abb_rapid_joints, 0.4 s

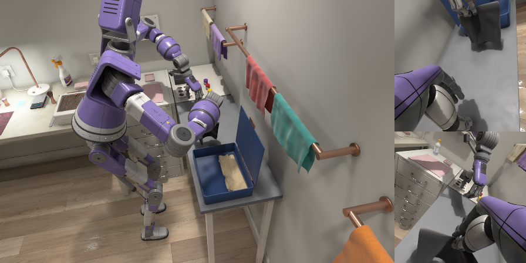R joints 73 46 -70 109 89 -58 -38, 391 -45 884, -6 7 -100, 0 100 7, 0, tips 16 38 126, 22 53 126, 4 52 126, -13 47 121. L joints 92 73 -105 123 58 -36 13, 367 215 838, -10 9 -99, -66 73 14, 36, tips 15 -21 125, 21 -72 125, 4 -72 126, -13 -73 122. Torso joints 460. Base. Camera 232 -1137 1757, 8 75 -65, 99 -16 -6
T_ROB_R: MoveAbsJ [73.3,45.5,-69.5,109.2,88.8,-57.7,-38.4], vmax, fine, tool0;
T_ROB_R: g_MoveTo 0.0;
T_ROB_R: Set_thumb [15.5,37.8,125.9];
T_ROB_R: Set_index [21.8,52.8,126.4];
T_ROB_R: Set_middle [4.0,52.2,126.1];
T_ROB_R: Set_ring [-12.5,47.1,121.2];
T_ROB_L: MoveAbsJ [92.1,72.8,-105.0,122.7,58.2,-36.4,12.8], vmax, fine, tool0;
T_ROB_L: g_MoveTo 35.6;
T_ROB_L: Set_thumb [15.1,-21.4,124.6];
T_ROB_L: Set_index [20.7,-71.8,125.2];
T_ROB_L: Set_middle [3.7,-72.4,125.7];
T_ROB_L: Set_ring [-12.7,-72.7,121.8];
Set_torso [459.5];
Set_base [0.0,0.0,0.0];

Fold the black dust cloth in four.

T_ROB_R: MoveAbsJ [67.1,51.0,-66.6,106.0,96.5,-54.1,-52.1], vmax, fine, tool0;
T_ROB_R: Set_thumb [16.3,53.2,121.2];
T_ROB_R: Set_index [20.5,42.9,123.4];
T_ROB_R: Set_middle [3.8,48.4,124.6];
T_ROB_R: Set_ring [-12.5,47.0,121.1];
T_ROB_L: Set_thumb [15.2,-21.5,124.6];
Set_base [0.0,-0.1,0.0];
